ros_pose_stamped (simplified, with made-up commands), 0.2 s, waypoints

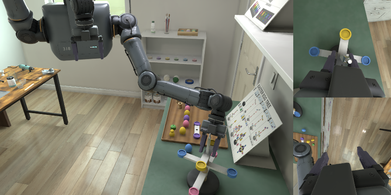R 316 55 522, 0 0 -100, 0 -100 0, 94. L 616 500 183, 40 -35 -85, -65 -76 0, 41. Base. Camera 1252 144 816, -87 14 -48, 17 99 -1
right_pose: {position: {x: 0.3157, y: 0.0553, z: 0.5223}, orientation: {x: 1.000, y: 0.000, z: 0.000, w: 0.000}}
right_gripper: {position: 0.0940}
left_pose: {position: {x: 0.6163, y: 0.5001, z: 0.1834}, orientation: {x: 0.900, y: -0.335, z: 0.260, w: 0.096}}
left_gripper: {position: 0.0415}
base: {forward: 0.0000, left: 0.0000, turn_left: 0.000}

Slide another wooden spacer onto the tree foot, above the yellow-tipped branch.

left_pose: {position: {x: 0.6134, y: 0.5030, z: 0.1864}, orientation: {x: 0.901, y: -0.335, z: 0.260, w: 0.096}}
base: {forward: 0.0001, left: 0.0000, turn_left: 0.000}
